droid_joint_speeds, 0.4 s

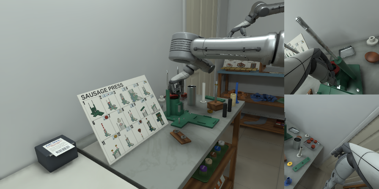R joints 48 126 -38 126 105 -52 30, 478 -499 1120, 0 0 -100, 100 0 0, 104, tips 9 -10 133, 25 112 135, 7 113 135, -11 113 131. L joints 91 27 -93 99 62 -93 130, 664 -13 865, 0 0 -100, -81 -59 0, 0, tips 18 -40 121, 19 -62 123, 7 -48 69, -11 -46 61. Torso joints 630. Base. Camera 146 897 1202, 63 -72 -30, -77 -64 -7

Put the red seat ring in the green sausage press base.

[0.00, 0.00, 0.00, 0.00, 0.00, 0.00, 0.00, 0.00, 0.000, 0.000, 0.000, 0.000, 0.000, 0.000, 0.000, 0.000, 0.000, 0.000, 0.000, 0.000, 0.00, 0.01, 0.00, 0.01, 0.00, 0.00, 0.00, 1.00, 0.000, 0.000, 0.000, 0.000, 0.000, 0.000, 0.000, 0.000, 0.000, 0.000, 0.000, 0.000, 0.000, 0.000, 0.000, 0.000]
